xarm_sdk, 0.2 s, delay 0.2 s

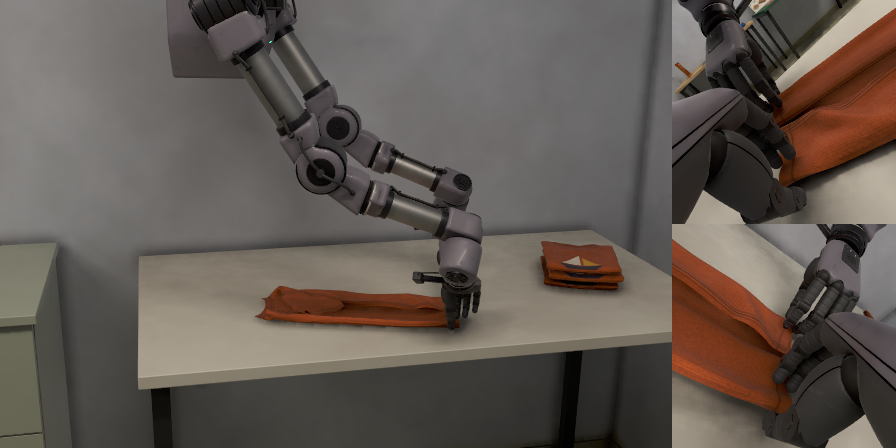R 481 -80 23, 2 18 -98, 11 98 18, 28, tips 15 25 124, 22 68 125, 5 68 125, -13 69 121, -33 69 109. L 481 70 24, 1 -18 -98, -6 98 -18, 28, tips 15 -26 125, 22 -68 126, 5 -68 125, -13 -69 122, -33 -69 110. Base. Camera 343 -1796 730, -6 96 -28, 100 7 1
right.set_servo_cartesian([480.7, -80.2, 23.1, 169.9, -0.1, 173.8])
right.set_gripper_position(246)
right.move_thumb(14.5, 25.5, 124.0)
right.move_index(22.4, 68.1, 125.2)
right.move_middle(5.0, 68.5, 125.5)
right.move_ring(-12.8, 69.1, 121.4)
right.move_little(-32.7, 69.1, 109.1)
left.set_servo_cartesian([481.4, 70.5, 23.8, -169.7, 0.2, -176.5])
left.set_gripper_position(245)
left.move_thumb(14.9, -25.7, 124.8)
left.move_index(22.4, -68.4, 125.6)
left.move_middle(5.0, -68.2, 125.3)
left.move_ring(-12.7, -69.1, 122.1)
left.move_little(-32.6, -68.9, 109.7)
base.move(0.0, 0.0, 0.0)

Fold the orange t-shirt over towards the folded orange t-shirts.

right.set_servo_cartesian([481.9, -80.4, 21.9, 170.1, 0.0, 173.8])
right.move_thumb(14.6, 25.4, 124.0)
right.move_index(22.7, 67.9, 125.2)
right.move_middle(5.0, 68.7, 125.5)
right.move_ring(-13.0, 69.2, 121.4)
right.move_little(-33.2, 69.1, 109.1)
left.set_servo_cartesian([481.8, 70.5, 22.6, -169.8, 0.2, -176.5])
left.set_gripper_position(246)
left.move_thumb(15.0, -25.4, 124.8)
left.move_index(22.6, -68.4, 125.6)
left.move_middle(5.0, -68.3, 125.3)
left.move_ring(-13.0, -69.1, 122.1)
left.move_little(-32.4, -69.1, 109.7)
base.move(0.0, -0.1, 0.0)
